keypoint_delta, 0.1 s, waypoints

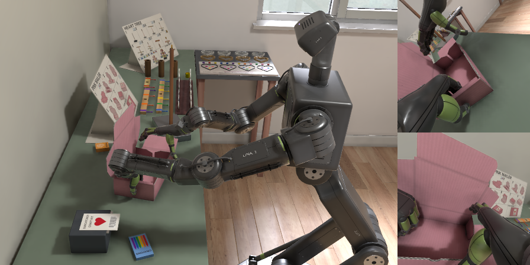R -123 869 1393, -31 94 -15, -84 -19 51, 96, tips 15 -37 106, 21 129 108, 4 130 108, -12 131 105, -31 125 84. L -191 943 1238, -6 100 2, -21 1 -98, 5, tips 15 -40 122, 21 -59 123, 4 -60 123, -13 -60 121, -27 -61 109. Base. Camera 1755, 2 49 87, 100 -4 0

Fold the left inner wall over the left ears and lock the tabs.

R499488490511503515493495472t501500500i500500500m500500500r500499500l500500500 L500505499502500504500500495t501489496i500507498m500502499r500501500l500500500 B500500500
